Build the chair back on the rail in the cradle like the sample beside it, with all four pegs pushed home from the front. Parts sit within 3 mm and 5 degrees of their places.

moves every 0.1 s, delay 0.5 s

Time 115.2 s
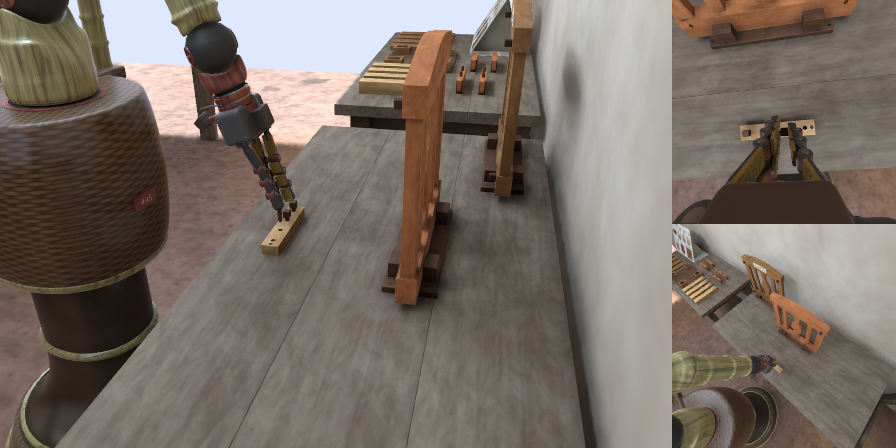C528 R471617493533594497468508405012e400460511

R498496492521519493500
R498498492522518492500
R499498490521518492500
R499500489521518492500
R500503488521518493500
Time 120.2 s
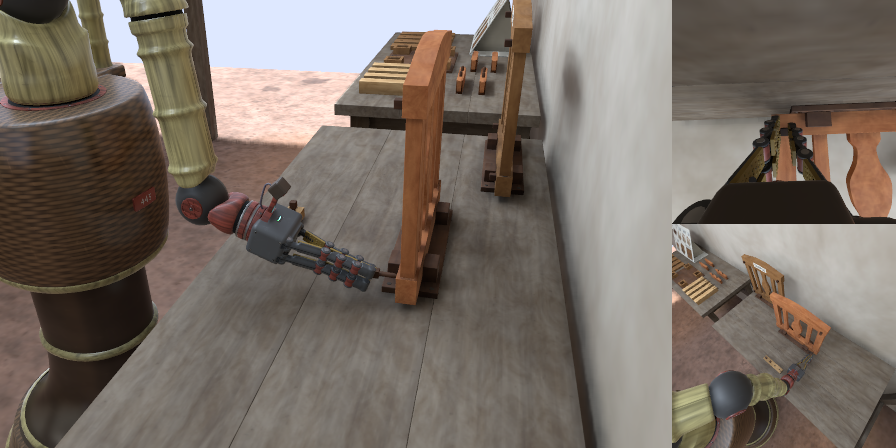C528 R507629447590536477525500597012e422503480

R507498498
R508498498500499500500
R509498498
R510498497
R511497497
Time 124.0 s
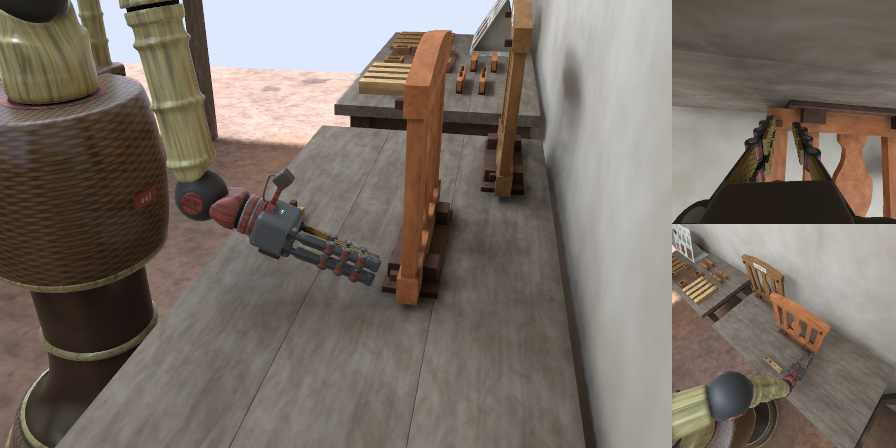C528 R507625450592538487507517598027e420498477

R487492522481476506500
R487493522481477506497
R486494523480477506500
R485494524480476506500
R485494524481476506500
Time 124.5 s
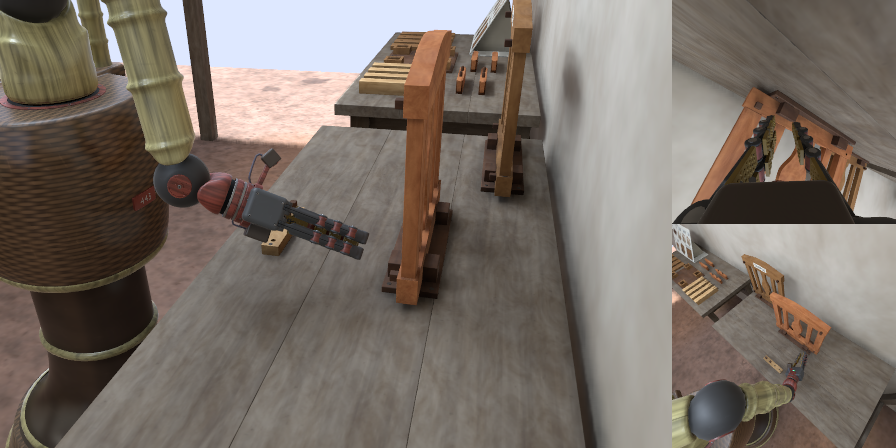C528 R502621459589545508469547583027e415491477

R485496524481476506500
R484497524481476506500
R484497525480477505500
R484498525480477505500
R484499525480477505500
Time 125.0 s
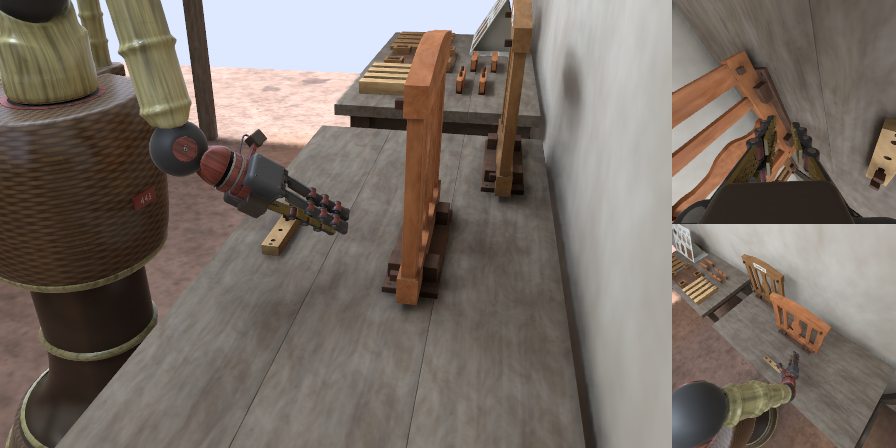C528 R494618471576560525436565541024e411480481

R485499523481477505500
R485500523481477505500
R485500522480477504500
R486501521480477504500
R487501520480478504500
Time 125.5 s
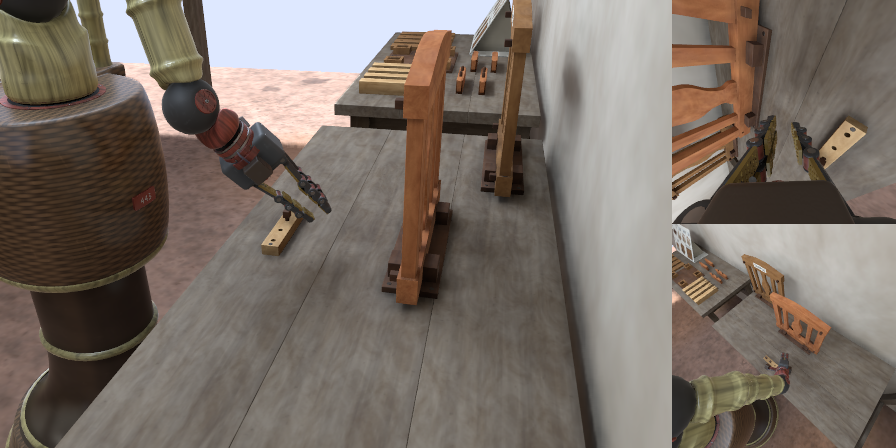C528 R486617484558576529424563485024e408470491

R489501517480478504500
R491501515480479503500
R493501511482481503500
R494501508484484502500
R496500504488489502500
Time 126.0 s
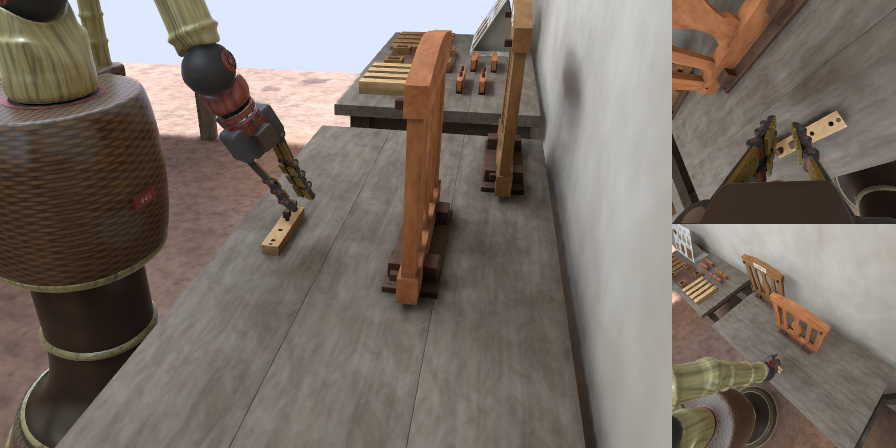C528 R478618495541589518438542434024e405463504

R497500502492493501500
R498500500495495501500
R498499500497497501500
R499499500499498500500
R499499500499499500500
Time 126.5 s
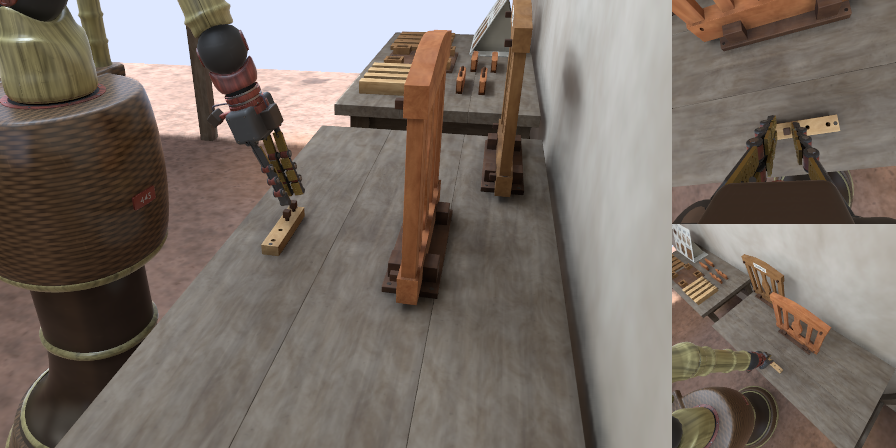C528 R474619503533595498466510406024e406460513

hold
hold
hold
hold
R499498499
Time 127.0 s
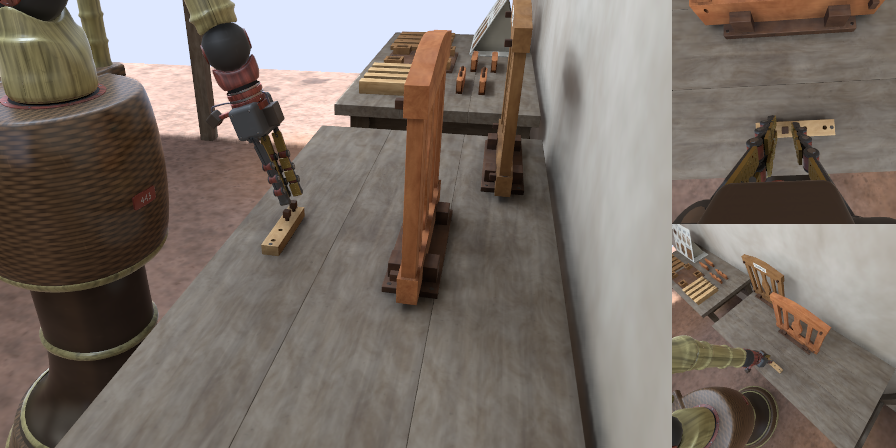C528 R474620503531595492475500403024e409459515

hold
R498499499
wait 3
R499503500500499499500
R499507499
R498510499
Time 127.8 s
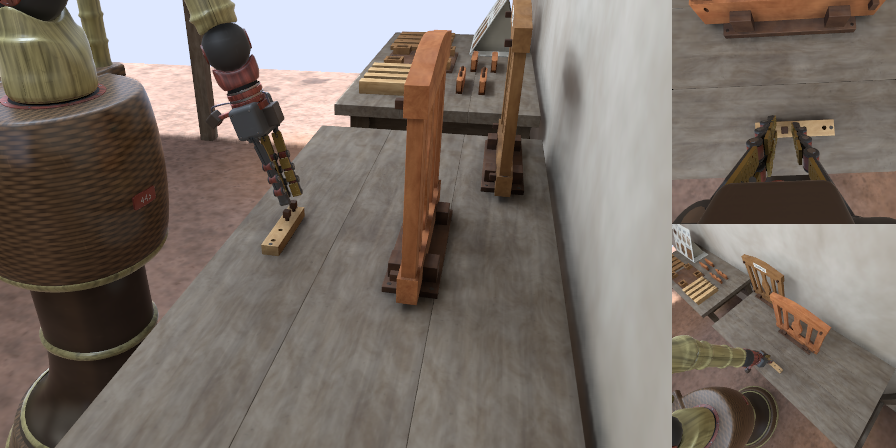C528 R473620503531595492475500403024e409458515

R498511499500500499500
R499509500
R499504500500500499500
R499501500
hold
